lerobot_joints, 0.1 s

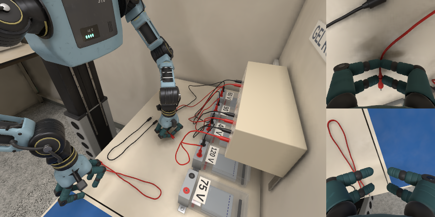R joints 28 92 -77 132 45 -49 165, 280 -342 88, 14 0 -99, -30 -95 -4, 23, tips 19 -20 109, 19 20 109, -19 20 109, -19 -20 109. L joints 31 15 -69 85 34 -84 -60, 378 22 11, 0 0 -100, 52 85 0, 0, tips 19 5 107, 19 -6 108, -19 -10 107, -19 10 107. Torso joints 884. Base. Camera 591 -441 580, -36 69 -63, 89 45 -2
{"right_j1.pos": 27.5, "right_j2.pos": 92.3, "right_j3.pos": -77.1, "right_j4.pos": 131.6, "right_j5.pos": 44.8, "right_j6.pos": -49.0, "right_j7.pos": 164.9, "right_grip.pos": 21, "right_thumb_x.pos": 18.6, "right_thumb_y.pos": -20.1, "right_thumb_z.pos": 109.1, "right_index_x.pos": 18.6, "right_index_y.pos": 19.5, "right_index_z.pos": 108.7, "right_middle_x.pos": -18.6, "right_middle_y.pos": 19.7, "right_middle_z.pos": 108.8, "right_ring_x.pos": -18.6, "right_ring_y.pos": -20.0, "right_ring_z.pos": 108.8, "left_j1.pos": 30.9, "left_j2.pos": 14.8, "left_j3.pos": -68.9, "left_j4.pos": 84.7, "left_j5.pos": 33.9, "left_j6.pos": -84.3, "left_j7.pos": -59.8, "left_grip.pos": 0, "left_thumb_x.pos": 18.6, "left_thumb_y.pos": 4.7, "left_thumb_z.pos": 107.3, "left_index_x.pos": 18.6, "left_index_y.pos": -6.1, "left_index_z.pos": 107.6, "left_middle_x.pos": -18.6, "left_middle_y.pos": -10.0, "left_middle_z.pos": 107.0, "left_ring_x.pos": -18.6, "left_ring_y.pos": 9.7, "left_ring_z.pos": 106.6, "t1.pos": 884.4, "forward.pos": 0.0, "left.pos": 0.0, "turn_left.pos": 0.0}

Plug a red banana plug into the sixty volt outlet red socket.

{"right_j1.pos": 27.5, "right_j2.pos": 92.4, "right_j3.pos": -77.2, "right_j4.pos": 131.7, "right_j5.pos": 44.7, "right_j6.pos": -48.9, "right_j7.pos": 165.0, "right_grip.pos": 21, "right_thumb_x.pos": 18.6, "right_thumb_y.pos": -20.5, "right_thumb_z.pos": 109.2, "right_index_x.pos": 18.6, "right_index_y.pos": 20.0, "right_index_z.pos": 108.6, "right_middle_x.pos": -18.6, "right_middle_y.pos": 20.0, "right_middle_z.pos": 109.0, "right_ring_x.pos": -18.6, "right_ring_y.pos": -20.3, "right_ring_z.pos": 109.0, "left_j1.pos": 33.4, "left_j2.pos": 17.4, "left_j3.pos": -65.6, "left_j4.pos": 96.5, "left_j5.pos": 37.2, "left_j6.pos": -95.1, "left_j7.pos": -55.8, "left_grip.pos": 0, "left_thumb_x.pos": 18.6, "left_thumb_y.pos": -10.5, "left_thumb_z.pos": 92.4, "left_index_x.pos": 18.6, "left_index_y.pos": 15.9, "left_index_z.pos": 83.4, "left_middle_x.pos": -18.6, "left_middle_y.pos": 11.8, "left_middle_z.pos": 83.8, "left_ring_x.pos": -18.6, "left_ring_y.pos": -11.8, "left_ring_z.pos": 84.3, "t1.pos": 884.6, "forward.pos": 0.0, "left.pos": 0.0, "turn_left.pos": 0.0}
